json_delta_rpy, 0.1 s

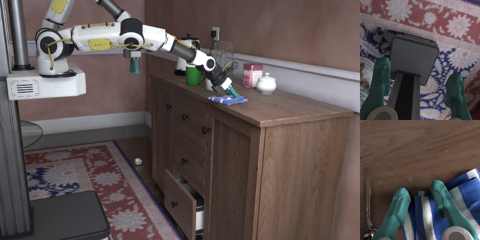R 741 -275 820, 72 4 -70, 6 -100 -1, 27. L 402 26 895, 0 0 -100, 0 -100 0, 72. Camera -12 -1481 1109, 38 88 -28, 92 -39 1

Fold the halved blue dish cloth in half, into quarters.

{"right": {"position": {"x": 0.4, "y": -1.0, "z": 0.2}, "rotation": {"roll": -0.3, "pitch": -0.1, "yaw": 0.0}}}
